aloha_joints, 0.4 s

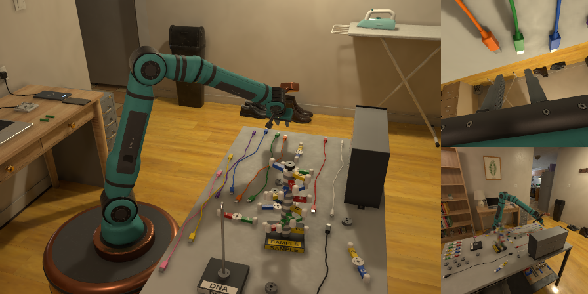R joints -37 13 104 42 43 -73, 626 556 65, 6 62 -78, -99 10 1, 35. Base. Camera 917 -1151 897, -29 82 -49, 95 32 -2
[-0.649, 0.229, 1.808, 0.734, 0.752, -1.276, 0.32, 0.000, 0.000, 0.000]

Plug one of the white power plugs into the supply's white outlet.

[-0.547, 0.328, 1.671, 0.903, 0.646, -1.302, 0.32, 0.000, 0.000, 0.000]
